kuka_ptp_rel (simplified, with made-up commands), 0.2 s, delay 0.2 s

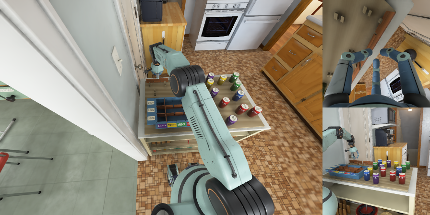R joints -16 60 40 -7 57 19, 719 188 91, 28 0 -96, 96 0 28, 22, tips 0 -19 147, 16 10 146, -17 9 146. Torso joints 278. Base. Head -4 58. Camera 41 205 684, 53 -4 -85, -7 -100 0

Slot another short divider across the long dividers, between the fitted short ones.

PTP_REL {A1 -0.01, A2 1.63, A3 -0.08, A4 -0.14, A5 -1.55, A6 0.26}
GRIP(13.4)
SET_thumb({thumb_x 0.0, thumb_y 5.2, thumb_z 0.9})
SET_index({index_x -4.7, index_y -3.5, index_z 0.4})
SET_middle({middle_x 3.9, middle_y -1.8, middle_z 0.1})
